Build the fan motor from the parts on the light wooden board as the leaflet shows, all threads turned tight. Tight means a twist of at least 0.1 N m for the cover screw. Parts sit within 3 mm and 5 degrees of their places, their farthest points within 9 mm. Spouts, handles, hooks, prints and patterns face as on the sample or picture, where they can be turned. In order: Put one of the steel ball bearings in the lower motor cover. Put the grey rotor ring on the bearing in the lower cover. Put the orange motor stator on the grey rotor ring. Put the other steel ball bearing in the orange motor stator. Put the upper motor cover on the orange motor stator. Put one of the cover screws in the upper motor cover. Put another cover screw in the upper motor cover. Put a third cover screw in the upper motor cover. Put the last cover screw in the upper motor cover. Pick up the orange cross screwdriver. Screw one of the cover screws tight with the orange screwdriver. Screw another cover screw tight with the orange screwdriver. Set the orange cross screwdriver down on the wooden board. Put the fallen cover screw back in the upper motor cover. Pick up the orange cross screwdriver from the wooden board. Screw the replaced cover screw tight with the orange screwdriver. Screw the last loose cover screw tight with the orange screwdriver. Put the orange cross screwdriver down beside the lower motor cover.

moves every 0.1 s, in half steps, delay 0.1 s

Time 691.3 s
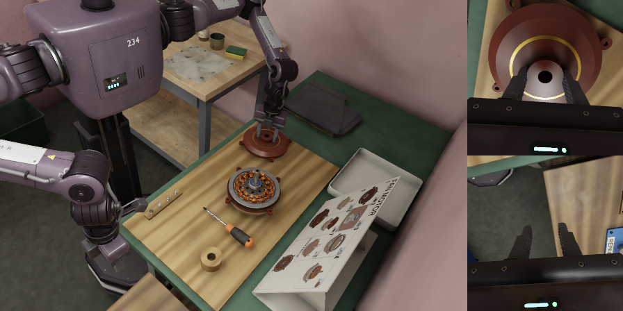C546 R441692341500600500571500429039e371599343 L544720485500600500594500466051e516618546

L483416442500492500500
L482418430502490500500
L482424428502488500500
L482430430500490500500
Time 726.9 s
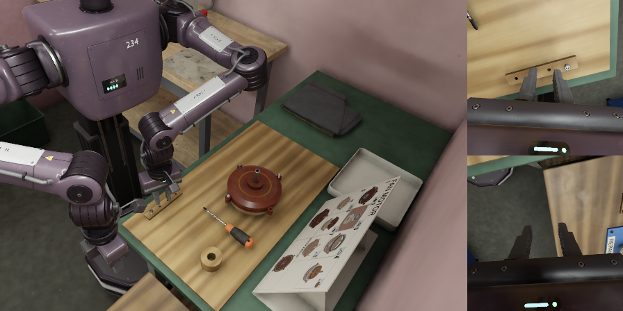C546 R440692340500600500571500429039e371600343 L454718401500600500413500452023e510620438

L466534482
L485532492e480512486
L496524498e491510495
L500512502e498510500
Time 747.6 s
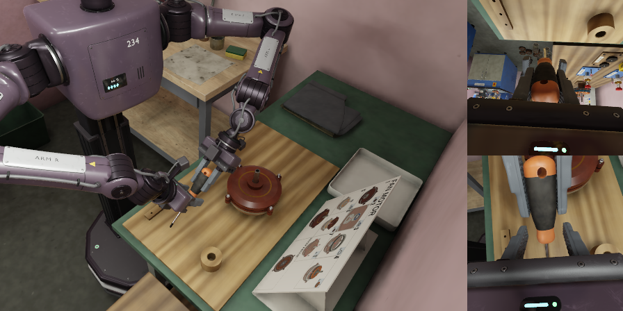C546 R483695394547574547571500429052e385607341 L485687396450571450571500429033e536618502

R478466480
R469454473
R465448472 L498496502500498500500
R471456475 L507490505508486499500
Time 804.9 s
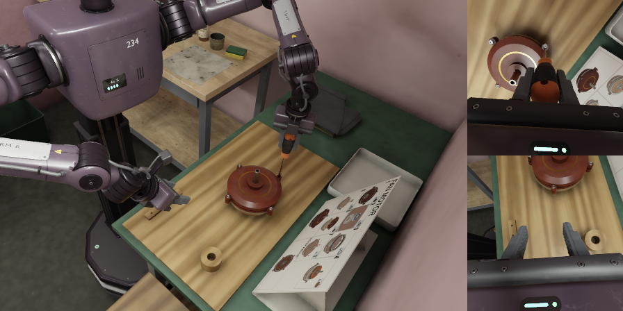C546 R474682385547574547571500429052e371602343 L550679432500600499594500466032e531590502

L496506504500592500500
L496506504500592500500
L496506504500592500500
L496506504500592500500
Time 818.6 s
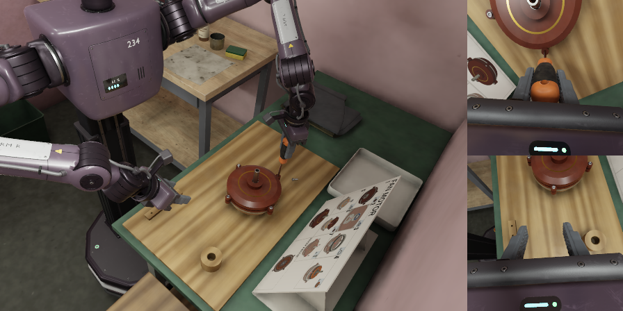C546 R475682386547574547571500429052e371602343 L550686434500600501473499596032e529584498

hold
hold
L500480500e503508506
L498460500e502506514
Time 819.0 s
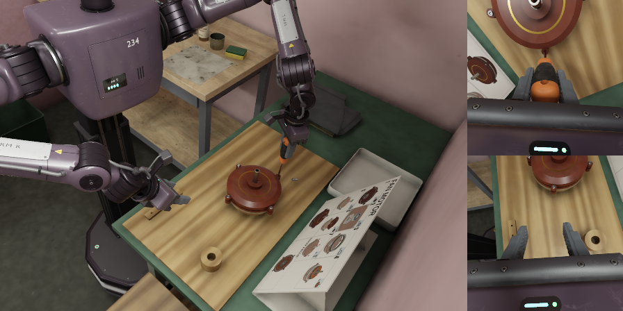C546 R475682385547574547571500429052e371602343 L550686434499600501472499596032e529585499

L498452500
L494454503498492498500
L495464505498456500500
L493476505500416500500
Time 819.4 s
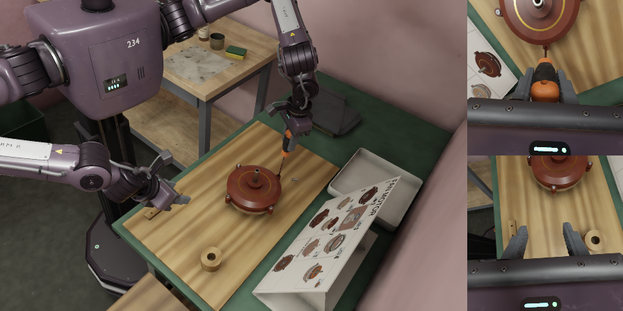C546 R475682385547574547571500429052e371602343 L550676434501600499465501594032e529584503

L495486505500398500500
L498494502500396502500
L500496500500396502500e503504490
L496496500500396500500
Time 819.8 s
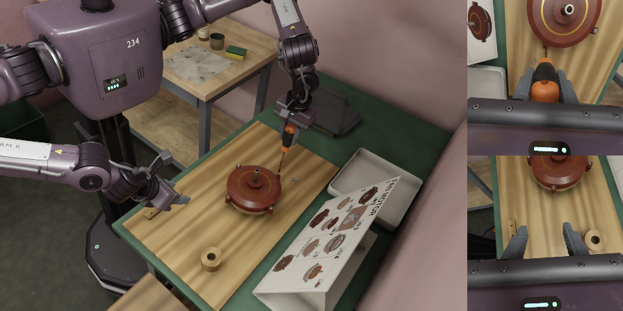C546 R475682385547574547571500429052e371602343 L550674434500600500410500543032e530587504

L494496499500398498500e503506494
L496496500500396500500
L496496500500396500500
L498498500500396500500e503508494
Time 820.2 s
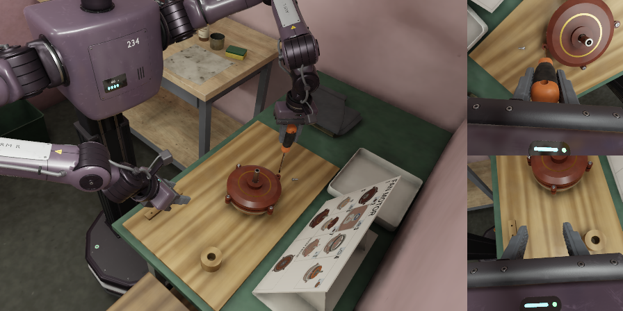C546 R475682385547574547571500429052e371602343 L550673434500600500406500466032e531589504

L498498500500396500500
L498496498500396500500e501500492
L498496498500396500500
L500496498500396500500e499494490
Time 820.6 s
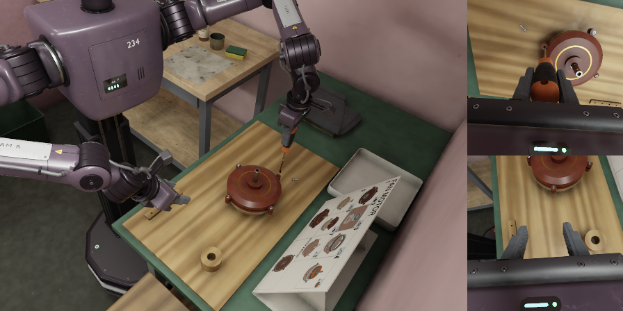C546 R475682385547574547571500429052e371602343 L550673433500600500459500409032e531590504

L500498500500396500500
L500498500500396500500e501502492
L498500500500396500500e499496490
L500498500500396500500e499492490
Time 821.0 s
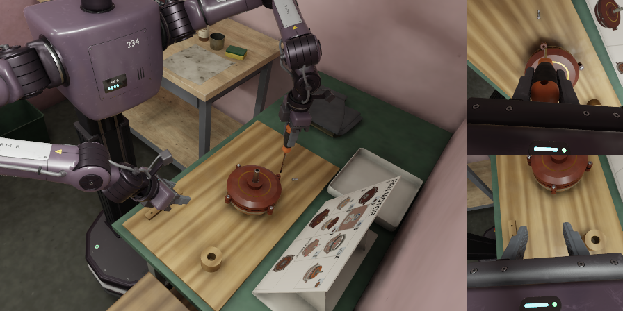C546 R475682385547574547571500429052e371602343 L550673433500600500537500407032e531589503

L500498500500396500500
L498500500500396500500
L498500500500396500500e499496492
L498500502500396500500
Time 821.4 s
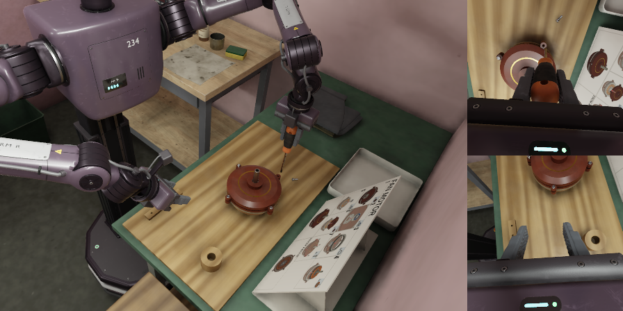C546 R475682385547574547571500429052e371602343 L550674432500600500592500462032e531590503

L500498500500396500500e501502494
L498500502500396500500
L498500502500396500500e499496494
L498500502500396500500
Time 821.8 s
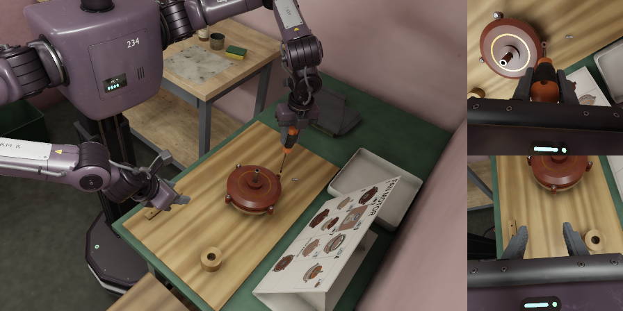C546 R475682385547574547571500429052e371602343 L551674432500600500595500530032e531591503

L498498502498396500500e502504496
L496502504498402500500
L498500500500440500500
hold
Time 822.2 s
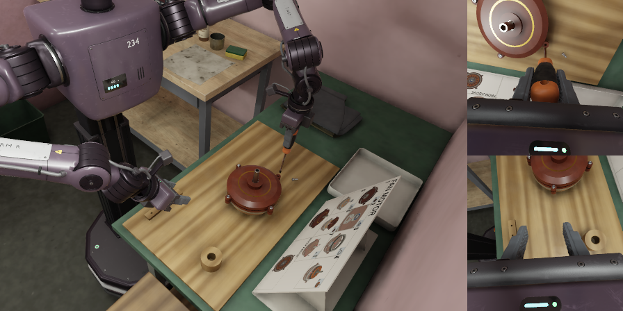C546 R475682385547574547571500429052e371602343 L551674433500600499542500591032e532591503

L498498502500498500500
hold
L496500502
L496510502
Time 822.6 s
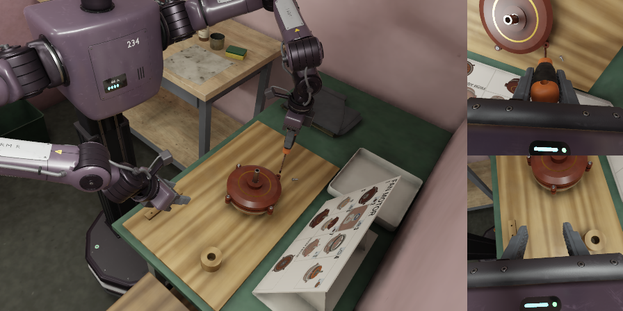C546 R475682385547574547571500429052e371602343 L551675433500600500539500592032e532592503

L498518504
L498514504
L498506500500506500500
L496502500500538500500
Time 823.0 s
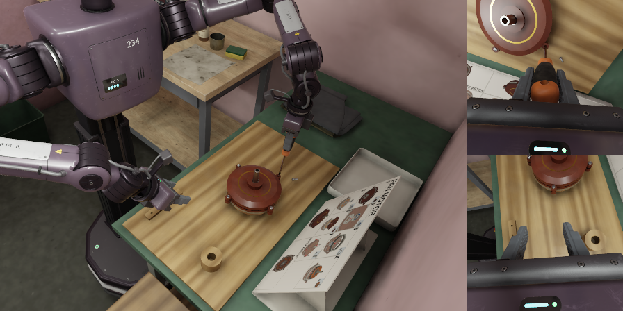C546 R475682385547574547571500429052e371602343 L551678433500600500539500592032e532593503

L496500500500574500500
L496502500500588500500
L494502501500590498500
L494502499500592498500
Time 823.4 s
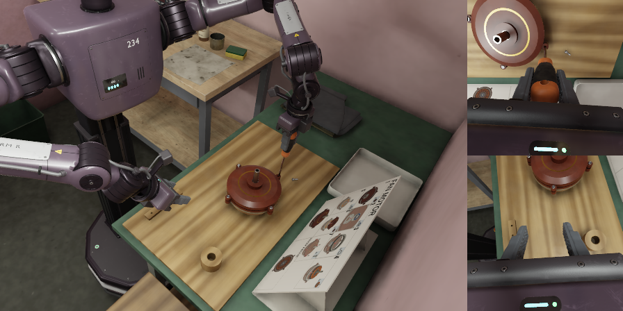C546 R475682385547574547571500429052e371602343 L551679433500600500581500558032e532592503

L496504500500592500500
L498508500500590500500
L496506500500590498500
L498502500500590498500
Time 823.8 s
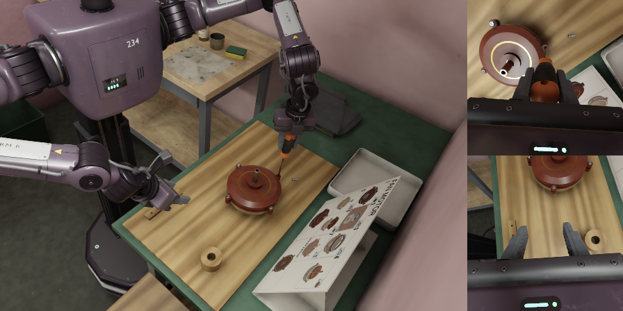C546 R475682385547574547571500429052e371602343 L550680433499600500600501492032e532592502

L498502502498590498500
L498504502498590498500
L500506502498592498500
L500506502498592498500
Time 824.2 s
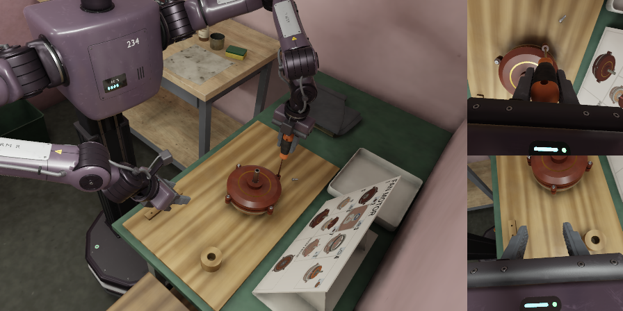C546 R475682385547574547571500429052e371602343 L550681433499600500571501430032e531591502

L500506500498590498500
L496506500498590496500
L496506500498592496500
L498506500498592498500
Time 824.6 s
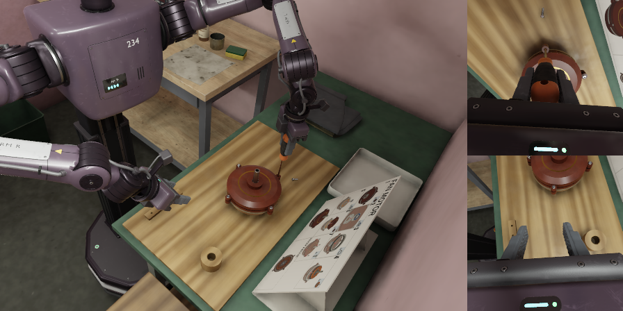C546 R475682385547574547571500429052e371602343 L549683434500600501509501400032e531589501

L498506500498590498500
L498504500498590498500
L500502500498592500500
L500502502498590500500
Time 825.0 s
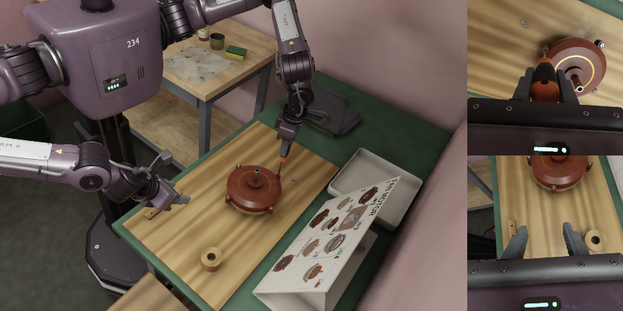C546 R475682385547574547571500429052e371602343 L550685434500600501442501418032e530588500

L500502502498590500500
L498502502498592498500
L498502502498592498500
L502504502498590500500
